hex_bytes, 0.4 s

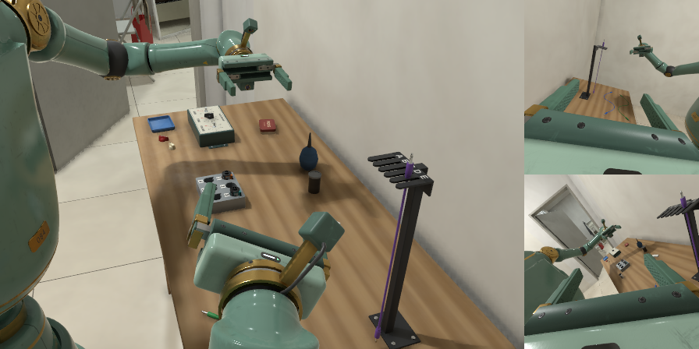R -2 313 422, -1 7 100, 92 38 -2, 110. L -3 360 919, 33 7 -94, -94 -4 -34, 110. Base. Camera 693, 0 53 85, 100 0 0

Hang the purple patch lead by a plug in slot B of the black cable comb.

8008008008008008000008008008008008008000009696E98F1
